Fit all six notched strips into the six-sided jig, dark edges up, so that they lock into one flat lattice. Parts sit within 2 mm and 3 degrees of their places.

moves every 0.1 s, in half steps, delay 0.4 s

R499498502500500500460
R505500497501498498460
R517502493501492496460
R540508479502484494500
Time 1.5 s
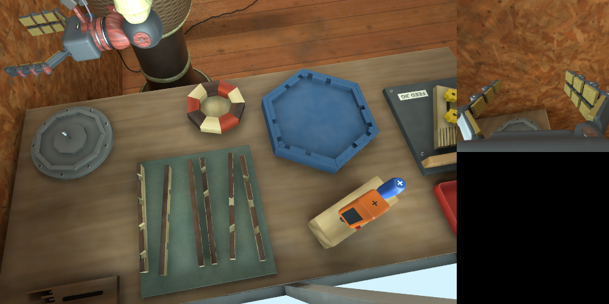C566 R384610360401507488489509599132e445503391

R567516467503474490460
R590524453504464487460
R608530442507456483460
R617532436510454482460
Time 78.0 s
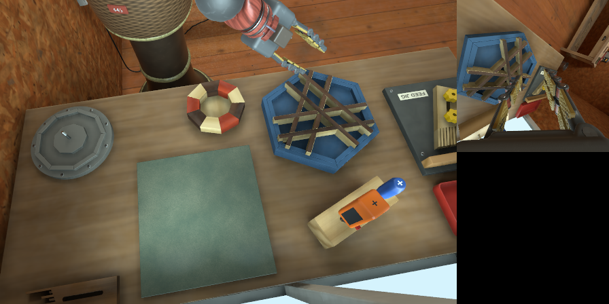C566 R543624365568571519551435557050e454502417

hold
hold
hold
hold
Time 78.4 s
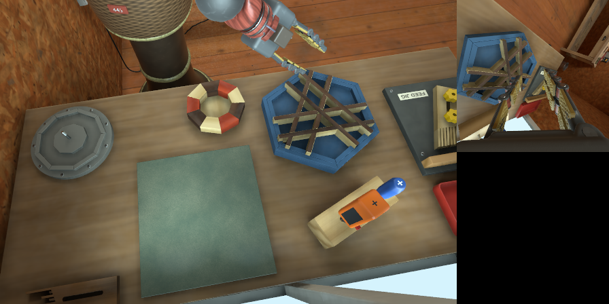C566 R543624365568571519551435557050e454502417

done
